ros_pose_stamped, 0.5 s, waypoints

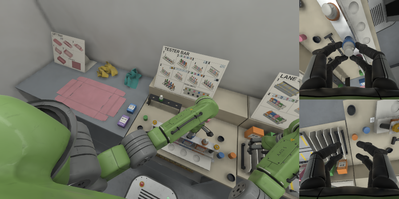R 466 -390 195, 0 1 -100, 14 99 1, 37, tips 18 -26 147, 18 26 147, -18 26 146, -18 -26 147. L 451 -66 171, 0 0 -100, -86 51 0, 27, tips 18 20 147, 18 -23 147, -18 -10 143, -18 9 144. Base. Camera 102 28 845, 55 24 -80, 40 -92 0
right_pose: {position: {x: 0.4661, y: -0.3897, z: 0.1951}, orientation: {x: -0.071, y: -0.997, z: -0.003, w: 0.001}}
right_gripper: {position: 0.0367}
right_thumb: {thumb_x: 0.0181, thumb_y: -0.0264, thumb_z: 0.1466}
right_index: {index_x: 0.0184, index_y: 0.0263, index_z: 0.1466}
right_middle: {middle_x: -0.0184, middle_y: 0.0261, middle_z: 0.1463}
right_ring: {ring_x: -0.0184, ring_y: -0.0263, ring_z: 0.1466}
left_pose: {position: {x: 0.4507, y: -0.0656, z: 0.1711}, orientation: {x: -0.497, y: 0.867, z: 0.000, w: 0.000}}
left_gripper: {position: 0.0270}
left_thumb: {thumb_x: 0.0184, thumb_y: 0.0202, thumb_z: 0.1469}
left_index: {index_x: 0.0184, index_y: -0.0228, index_z: 0.1467}
left_middle: {middle_x: -0.0184, middle_y: -0.0097, middle_z: 0.1435}
left_ring: {ring_x: -0.0184, ring_y: 0.0094, ring_z: 0.1436}
base: {forward: 0.0000, left: 0.0000, turn_left: 0.000}

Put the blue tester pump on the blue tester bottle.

right_pose: {position: {x: 0.4663, y: -0.3888, z: 0.1953}, orientation: {x: -0.071, y: -0.997, z: -0.002, w: 0.001}}
right_gripper: {position: 0.0369}
right_thumb: {thumb_x: 0.0181, thumb_y: -0.0263, thumb_z: 0.1469}
right_index: {index_x: 0.0184, index_y: 0.0261, index_z: 0.1467}
right_middle: {middle_x: -0.0184, middle_y: 0.0259, middle_z: 0.1464}
right_ring: {ring_x: -0.0184, ring_y: -0.0261, ring_z: 0.1466}
left_pose: {position: {x: 0.4504, y: -0.0658, z: 0.1579}, orientation: {x: -0.491, y: 0.871, z: -0.001, w: 0.004}}
left_gripper: {position: 0.0126}
left_thumb: {thumb_x: 0.0184, thumb_y: 0.0113, thumb_z: 0.1440}
left_index: {index_x: 0.0184, index_y: -0.0113, index_z: 0.1433}
left_middle: {middle_x: -0.0184, middle_y: -0.0094, middle_z: 0.1434}
left_ring: {ring_x: -0.0184, ring_y: 0.0091, ring_z: 0.1435}
